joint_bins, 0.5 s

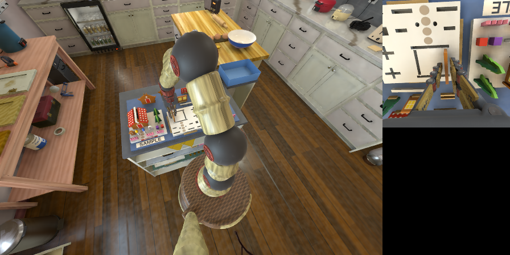R joints 10 11 29 100 1 39 10, 540 -83 78, -1 1 -100, 35 94 1, 21. Torso joints 217. Base. Camera 31 149 832, 39 -31 -87, -62 -79 0

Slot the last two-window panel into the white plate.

133 121 118 123 128 150 168 40 128 128 128 128
